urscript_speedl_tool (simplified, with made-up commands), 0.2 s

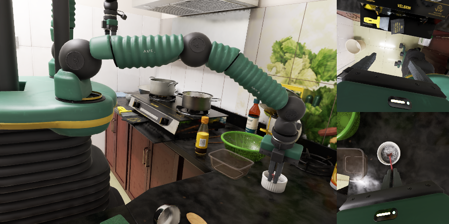R 384 381 681, 12 96 24, 82 4 -57, 6. L -314 25 1284, 0 100 0, 48 0 -88, 110. Base. Camera 450, 2 26 96, 100 -9 0

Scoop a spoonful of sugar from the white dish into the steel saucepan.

right: speedl(in_tool([0.011, -0.002, 0.022, 0.04, 0.23, 0.00]), a=5)
right: rq_move(247)
left: speedl(in_tool([0.000, 0.000, 0.000, 0.00, 0.00, 0.00]), a=5)
left: rq_move(0)
set_base([0.000, 0.000, 0.00])
